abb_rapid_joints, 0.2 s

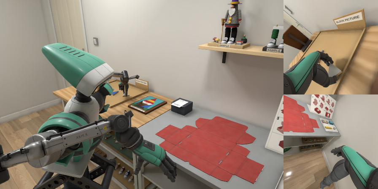R joints 47 117 -11 138 99 -61 44, 404 -290 226, 0 0 -100, 100 0 0, 96, tips 15 -12 123, 21 106 124, 4 106 125, -13 107 122, -28 104 102. L joints 83 131 -90 99 61 -69 88, 131 767 61, -2 1 -100, 33 -94 -2, 42, tips 15 -19 124, 25 -76 126, 5 -76 125, -10 -41 58, -21 -40 52. Torso joints 174. Base. Camera 424 -804 725, -9 92 -39, 100 8 -3
T_ROB_R: MoveAbsJ [46.9,116.7,-11.2,138.2,99.0,-61.4,43.8], vmax, fine, tool0;
T_ROB_R: g_MoveTo 96.0;
T_ROB_R: Set_thumb [14.9,-12.0,123.1];
T_ROB_R: Set_index [21.1,105.6,124.2];
T_ROB_R: Set_middle [3.9,106.3,125.3];
T_ROB_R: Set_ring [-12.6,106.7,121.6];
T_ROB_R: Set_little [-28.2,104.4,102.2];
T_ROB_L: MoveAbsJ [83.2,131.5,-90.1,98.9,60.7,-69.0,88.2], vmax, fine, tool0;
T_ROB_L: g_MoveTo 42.3;
T_ROB_L: Set_thumb [14.9,-18.7,124.2];
T_ROB_L: Set_index [24.6,-76.1,125.5];
T_ROB_L: Set_middle [5.1,-75.9,125.4];
T_ROB_L: Set_ring [-9.6,-40.9,57.7];
T_ROB_L: Set_little [-21.1,-39.9,52.1];
Set_torso [174.1];
Set_base [0.0,0.0,0.0];

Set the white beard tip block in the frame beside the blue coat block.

T_ROB_R: MoveAbsJ [46.8,116.7,-11.3,138.2,98.9,-61.3,43.9], vmax, fine, tool0;
T_ROB_L: MoveAbsJ [85.2,135.0,-90.4,103.8,61.0,-61.2,74.8], vmax, fine, tool0;
T_ROB_L: g_MoveTo 27.7;
T_ROB_L: Set_thumb [15.4,-29.7,122.3];
T_ROB_L: Set_index [23.3,-70.3,124.6];
T_ROB_L: Set_middle [5.6,-70.6,124.3];
T_ROB_L: Set_ring [-9.6,-41.8,55.9];
T_ROB_L: Set_little [-21.1,-40.7,51.6];
Set_base [-0.2,0.2,0.0];
